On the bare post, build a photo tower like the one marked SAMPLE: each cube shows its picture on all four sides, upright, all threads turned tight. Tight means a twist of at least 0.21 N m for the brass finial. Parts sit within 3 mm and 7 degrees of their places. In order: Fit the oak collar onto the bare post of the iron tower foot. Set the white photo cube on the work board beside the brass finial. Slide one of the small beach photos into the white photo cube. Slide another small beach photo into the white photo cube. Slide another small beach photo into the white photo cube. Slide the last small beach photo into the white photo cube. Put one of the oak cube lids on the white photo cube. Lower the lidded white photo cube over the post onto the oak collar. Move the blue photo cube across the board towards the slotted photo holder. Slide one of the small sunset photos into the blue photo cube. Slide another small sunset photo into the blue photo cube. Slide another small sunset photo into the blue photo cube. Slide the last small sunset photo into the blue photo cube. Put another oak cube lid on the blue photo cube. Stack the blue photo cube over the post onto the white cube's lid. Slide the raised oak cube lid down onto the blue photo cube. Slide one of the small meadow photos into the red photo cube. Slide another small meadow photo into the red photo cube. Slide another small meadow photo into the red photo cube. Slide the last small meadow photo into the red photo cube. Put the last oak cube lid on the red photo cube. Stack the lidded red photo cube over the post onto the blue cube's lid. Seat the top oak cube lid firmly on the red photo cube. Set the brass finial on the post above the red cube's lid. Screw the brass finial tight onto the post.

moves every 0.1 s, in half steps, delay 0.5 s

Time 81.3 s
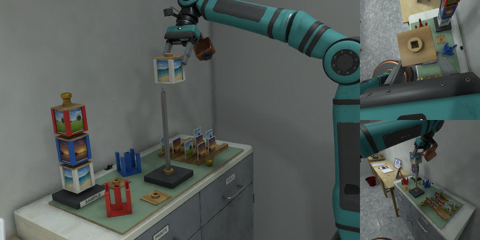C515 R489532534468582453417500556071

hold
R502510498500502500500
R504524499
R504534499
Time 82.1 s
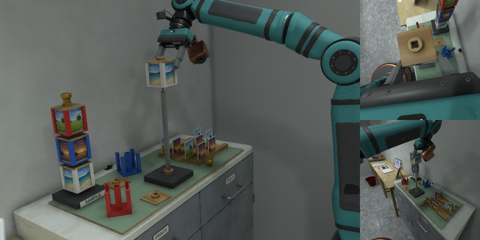C515 R484535532466582454419500558071

R502580498
R502584498
R502578498
R502564498
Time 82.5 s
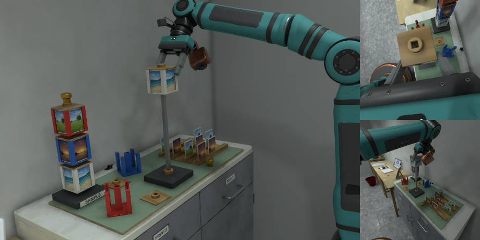C515 R484541532466582454419500559071

R502556498
R502562498
R502578498
R502600498
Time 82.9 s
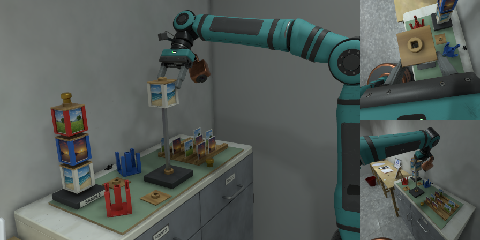C515 R484552532466582453419500559071

R502624498
R503638497
R503634497
R502634498
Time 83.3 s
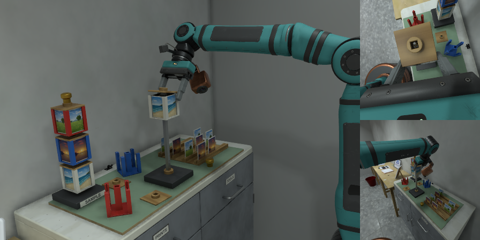C515 R484562532466582453419500559071

R502632498
R502618498
R502600498
R502574498
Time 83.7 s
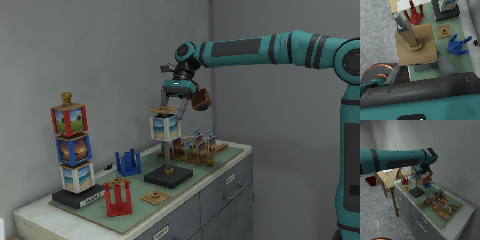C515 R484580532466582453419500559070

R502552498
hold
R502514498500502500516
hold
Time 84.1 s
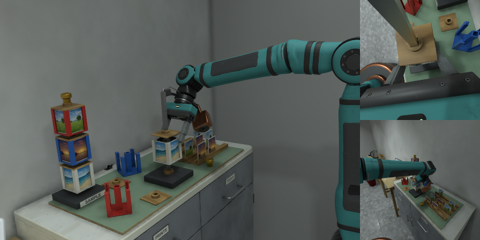C515 R484599532466582453419500559070

hold
hold
hold
hold
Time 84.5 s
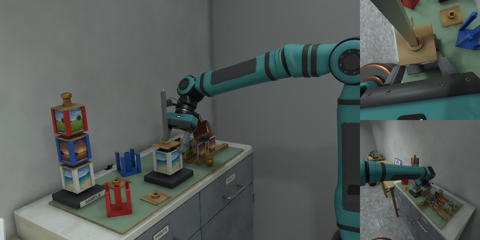C515 R484607532466581453419500559072

R512468513
R521436525
R524388530
R520354523500500500460
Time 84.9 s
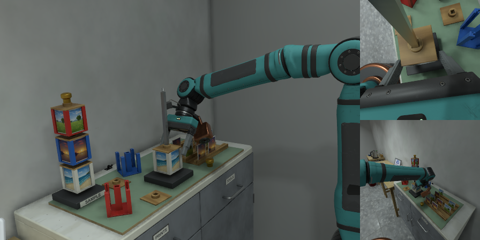C515 R484608532466582454420500559086

R511330515500500500460
R505320505500500500460
R496316501502500498474
R487316501502502498500
R468320505505508497500
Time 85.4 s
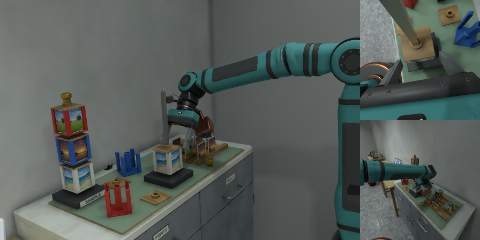C515 R486602534466582454420500559086

R448330511508514493500
R416356519513522488500
R386390525518530483500
R358436531521538478500
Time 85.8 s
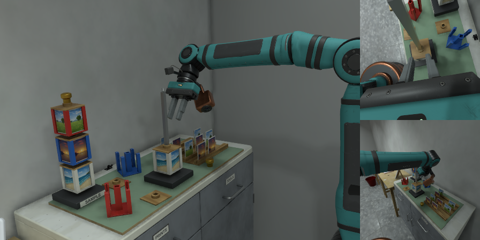C515 R487576536466582454420500560027

R343478536523542476500
R345526534522542476500
R358566531519540478500
R387610523514532481500
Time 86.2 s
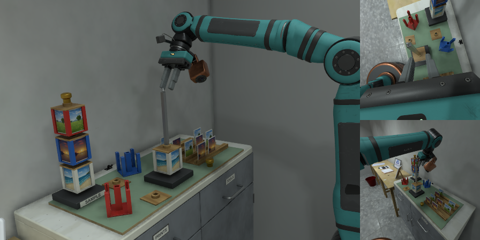C515 R481550538466585459423500564027

R417642517511524486500
R446662511506516491500
R470674506
R485680503
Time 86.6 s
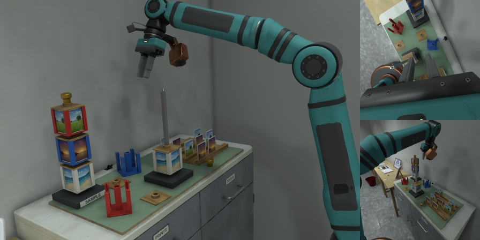C515 R460544543471593476437501578027

R494680501502502498500
R498670498
R502654498
R505624497
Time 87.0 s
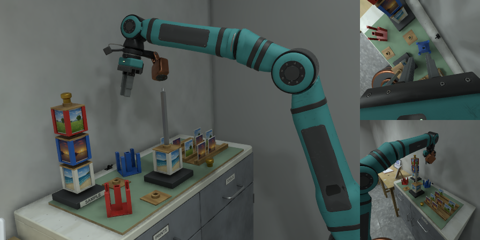C515 R444562547477596486449500586027

R504594499
R502558498
hold
hold
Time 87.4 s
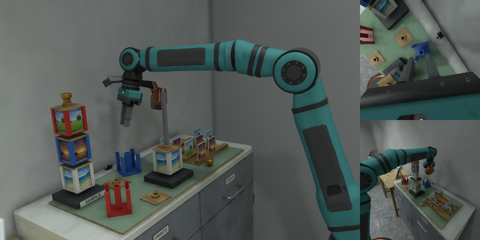C515 R442589547477597487451500587027

hold
hold
R502516498
R501536496
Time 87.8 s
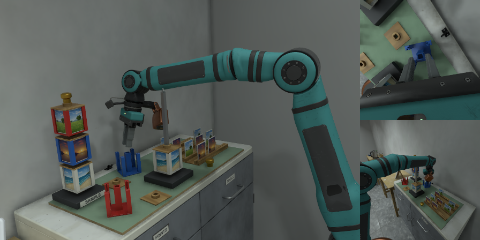C515 R442606547477597487451500587027

R501548496
R501546496
R502532498
hold
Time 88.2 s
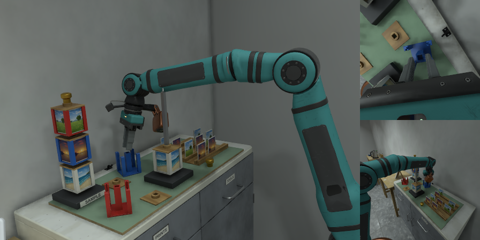C515 R442608547478597487451500587027

hold
R502500498500500500473
hold
hold
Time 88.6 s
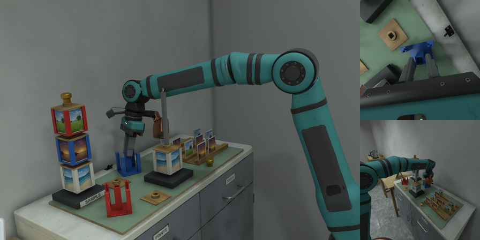C515 R442615547478597487451500587027

hold
hold
hold
R502470498
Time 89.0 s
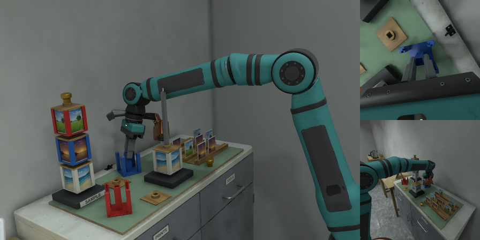C515 R442616547478597487451500587019

R508446502500498500500
R523432515500490500500
R547440530500478500500
R577468553500464500500
R599496570500452500500
R608514578500446500500
R606522576500448500500
